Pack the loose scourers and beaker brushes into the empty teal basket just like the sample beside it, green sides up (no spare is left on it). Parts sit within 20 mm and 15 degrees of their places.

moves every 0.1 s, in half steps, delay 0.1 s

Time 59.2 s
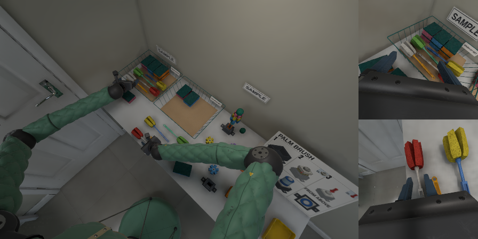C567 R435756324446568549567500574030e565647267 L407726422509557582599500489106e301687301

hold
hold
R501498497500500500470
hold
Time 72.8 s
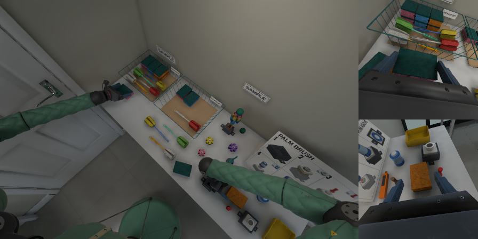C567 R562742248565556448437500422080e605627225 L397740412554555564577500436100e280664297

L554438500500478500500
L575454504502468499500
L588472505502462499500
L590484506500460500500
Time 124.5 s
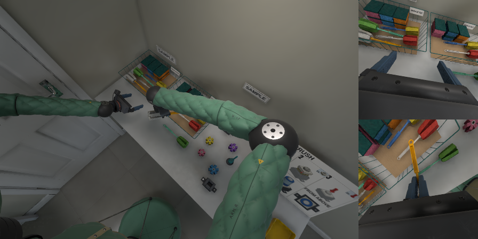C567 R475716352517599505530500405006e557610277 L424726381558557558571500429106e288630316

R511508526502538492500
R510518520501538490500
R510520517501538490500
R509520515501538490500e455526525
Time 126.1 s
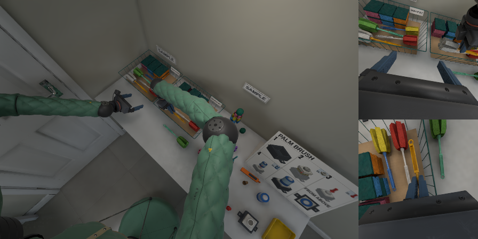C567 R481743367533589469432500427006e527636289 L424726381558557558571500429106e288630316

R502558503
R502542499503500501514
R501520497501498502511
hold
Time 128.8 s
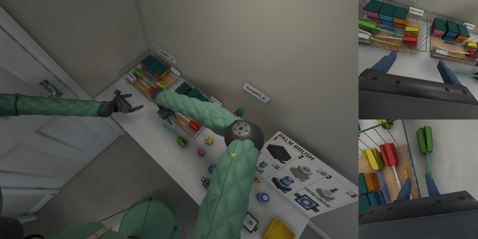C567 R482738346528592474430501428036e545626283 L425726381558557558571500429106e288630316

R499528433503504505500
R499518463502502503500
hold
R500498496
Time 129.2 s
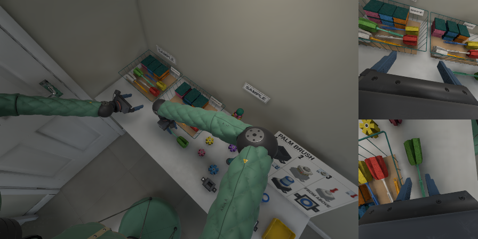C567 R482742335524594476429500430036e554627278 L424726381558557558571500429106e289630316

hold
hold
hold
R508524493
R511552491
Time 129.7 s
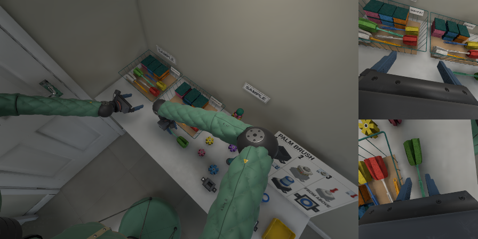C567 R482742335524594476429500430036e555629278 L425726381558557558570500429106e289630316

R512562488
R510558489e483542503
R508546490
R505532492
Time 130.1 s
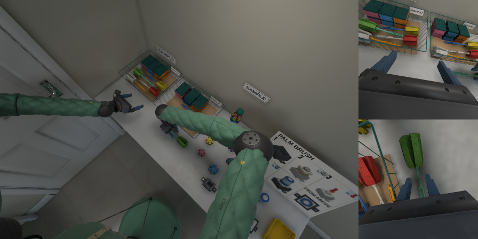C567 R484754333524594475429500430036e554635277 L425726381558557558571500429106e289630316

R503518493
hold
hold
R502496499500500500464
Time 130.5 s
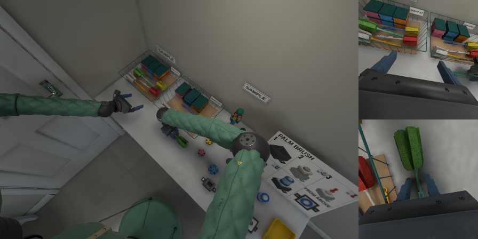C567 R485759332524594476429500430036e553638277 L425726381558557558571500429106e289630316

hold
hold
hold
hold
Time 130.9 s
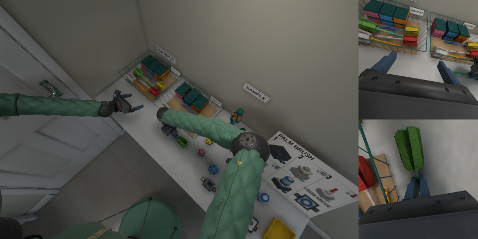C567 R485759332524594475429500430006e553638277 L425726381558557558571500429106e289630316

hold
R501492497
R501474497
R501450497
R501434497e505468501
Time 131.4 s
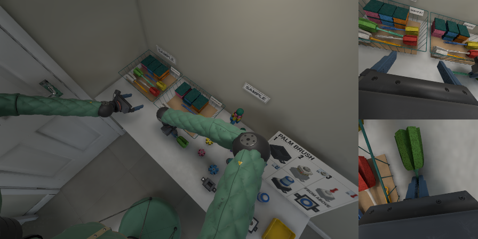C567 R485757332524594475429500430006e554637277 L425726381558557558571500429106e289630316

R501432497e504466502
R501454497e498482504
hold
hold
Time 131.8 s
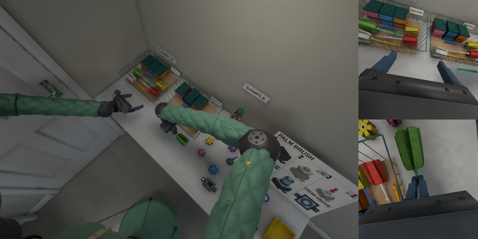C567 R485745332524594476429500430006e557629276 L425726381558557558571500429106e289630316

R502498499
hold
hold
R502468508500502500500
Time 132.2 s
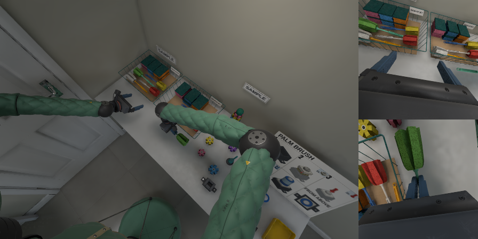C567 R485746332524594475429500430006e557629276 L425726381558557558571500429106e289630316

R505444516500508500500
R503448517500520500500
R502470511500532500500e495504503
R502480511500540500500e491506505
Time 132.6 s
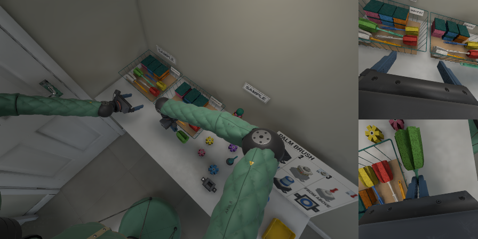C567 R485737336522594473422500437006e558626276 L425726381558557558571500429106e289630316

R501482513500540500500
R500482516500540500500
R500484516502540499500
R502488515502540499500
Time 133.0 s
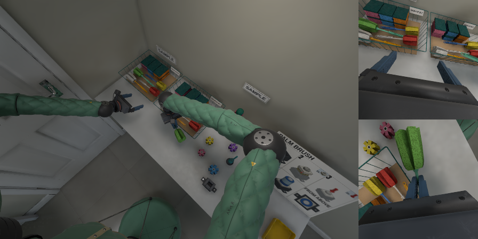C567 R485734339514594468409500459006e559626275 L425726381558557558571500429106e289630316

R503490517501540502500
R501490518501538502500e494516501
R503492520500538500500e490514503
R501492521500540500500e490516503
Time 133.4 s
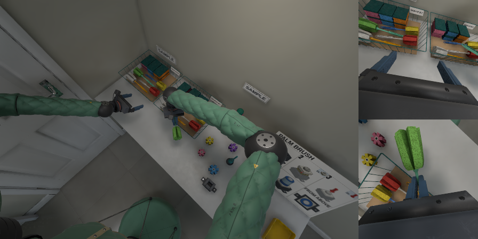C567 R486733343504594466401500487006e560628274 L425726381558557558571500429106e289630316

R503494520500540500500e492520502
R504492521500540500500e492516502
R503494520501538502500
R502496522503540501500
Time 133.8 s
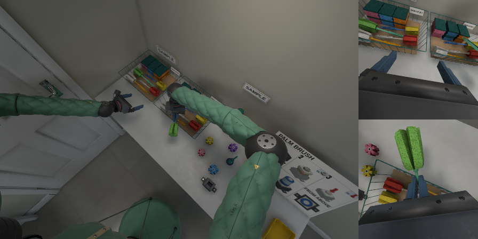C567 R486732348494594466401500517006e561629274 L425726381558557558571500429106e289630316

R502496522502540499500
R502496522500540500500
R502496522500538500500e489514505
R503498520500538500500e488512507
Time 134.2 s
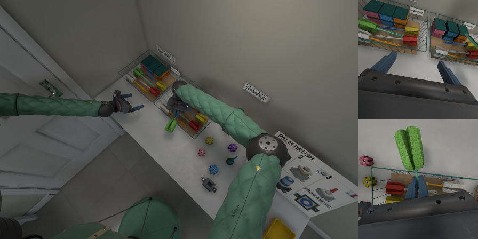C567 R486731353485594469411500545006e562631273 L425726381558557558571500429106e289630316

R502496522501540502500e490514506
R504498521501540502500
R505496523502540499500
R504500521502538499500
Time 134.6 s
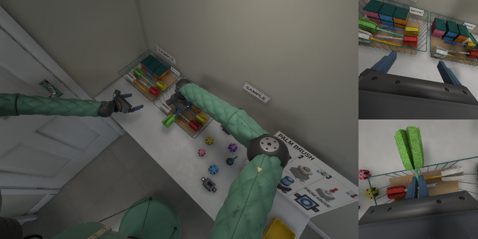C567 R486731358476594475427500569006e563631272 L425726381558557558571500429106e288630316

R505498523500540500500
R505500523501540502500
R503498524503538501500e490510506
R503500524502538499500e486508508
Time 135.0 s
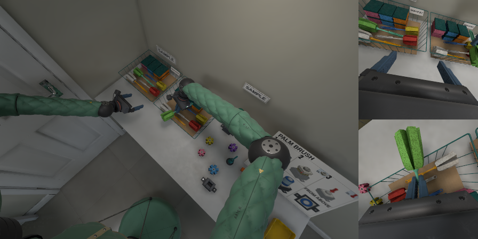C567 R487732364470594483450500587006e564633271 L425726381558557558571500429106e289630316

R503500524500540500500e485510509
R505502523500540500500e485512509
R506504522501540502500e488512507
R506504522501540502500e486514508
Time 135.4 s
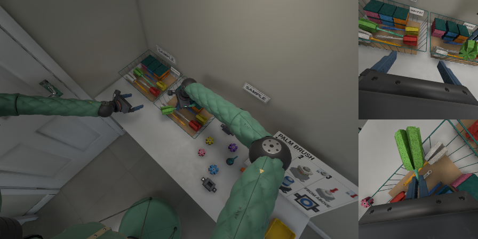C567 R488733369467594492477500597006e564632271 L425726381558557558571500429106e288630316

R505506520502538499500
R504506521502540499500
R504510521500540500500
R504512518500540500500
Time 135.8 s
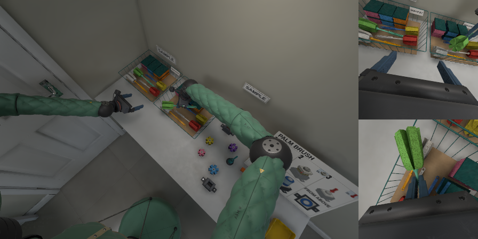C567 R489735375466594502506500600006e565632271 L425726381558557558571500429106e289630316

R505514516502540499500
R506514513502540499500e481504514
R506514513501540502500e479504515
R505516511500538500500
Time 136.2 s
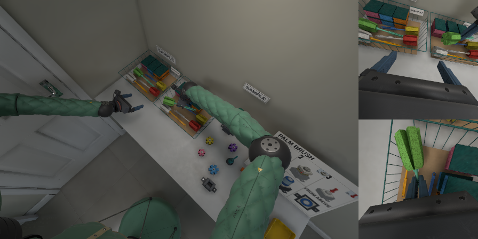C567 R490739379469594513539500592006e563630272 L425726381558557558571500429106e288630316

R506518510502540499500
R505520509502540499500
R505524509500536500500
R502542508500522500500
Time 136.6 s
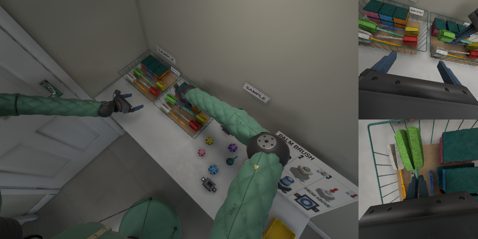C567 R491743382473594521561500580006e562629273 L425726381558557558571500429106e288630316

R503560505e463556516
R503560501
R502542499502502499515
R501522497502502499511
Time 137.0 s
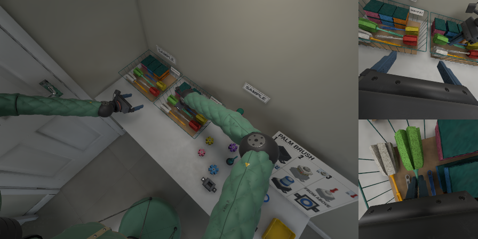C567 R491754383475594523568500573006e557635275 L425726381558557558571500429106e289630316

hold
hold
hold
hold
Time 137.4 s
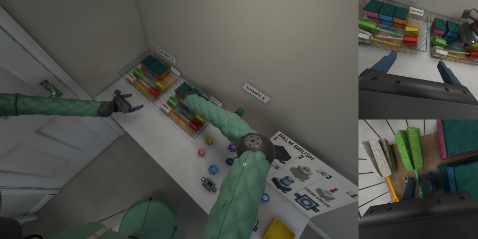C567 R491757383476594524569499573017e556637275 L425726381558557558571500429106e288630316

R502474496
R503448493
R510426489e516468495
R513420483e519460493
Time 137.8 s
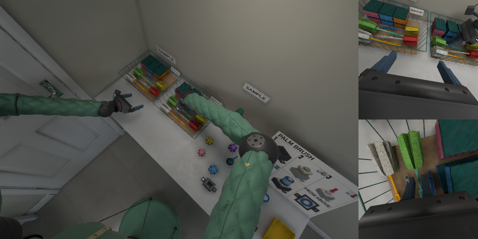C567 R492753383476594524569499573017e558633275 L425726381558557558570500429106e289630316

R517422482e520460490
R514434484e515474491
R507462489e503496498
Re495514503
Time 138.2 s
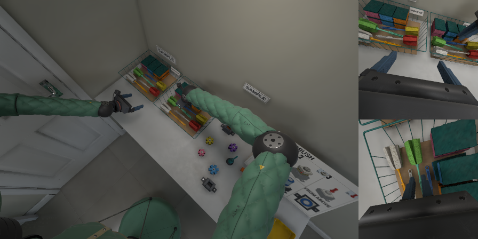C567 R494738380476594524569499573017e565622272 L425726381558557558571500429106e288630316

hold
hold
R498464489508500509540e512502493
R497430480515500517540e539488472
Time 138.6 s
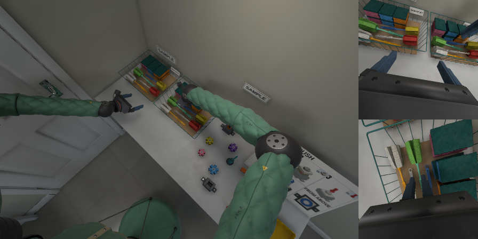C567 R495736380476594524569499573017e565621271 L425726381558557558571500429106e289630316

R499404472521500523540e561486451
R496400463525500525540e569490440
R499410452526500527540e569498437
R499426440523500526540
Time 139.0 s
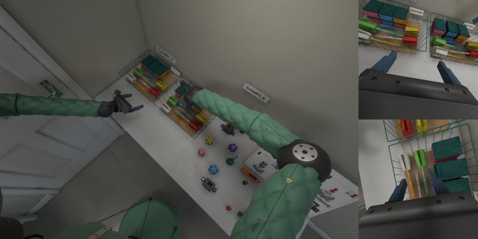C567 R494719375463585536569499573070e579614260 L425726381558557558570500429106e288630316

R499458433518500522500
R499480437516500518500
R499494461509500511500
R500498484
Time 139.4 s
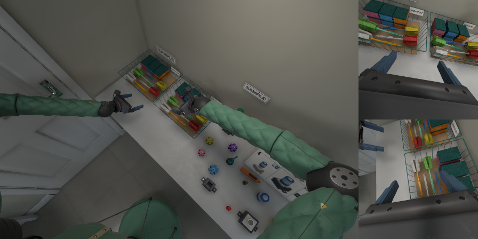C567 R494709362450572548569500572110e592613246 L424726381558557558571500429106e288630316

hold
R498498497
hold
hold
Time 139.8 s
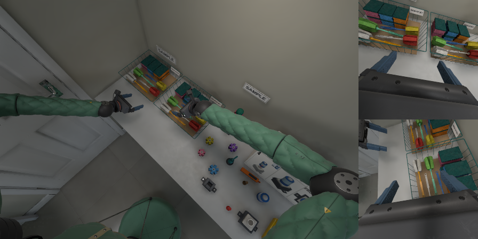C567 R494709361449571549569500572110e593614245 L425726381558557558570500429106e288630316

hold
hold
hold
hold
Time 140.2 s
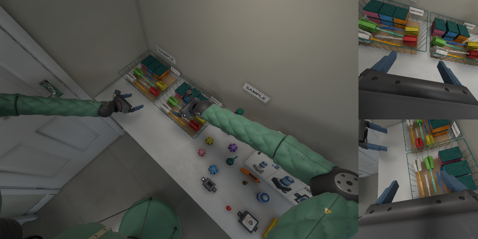C567 R494709361449571548569500572110e593614244 L425726381558557558571500429106e288630316

hold
hold
hold
hold
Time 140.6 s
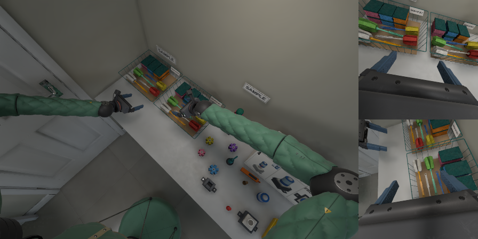C567 R494709361449571548569500572110e593614244 L425726381558557558571500429106e288630316

hold
hold
hold
hold
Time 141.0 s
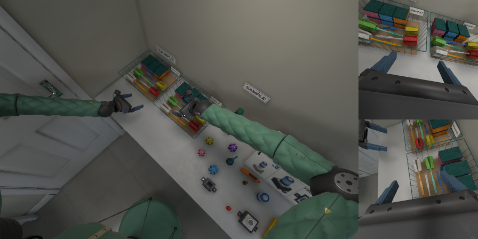C567 R494709361449571548569500572110e593614244 L425726381558557558571500429106e288630316

done
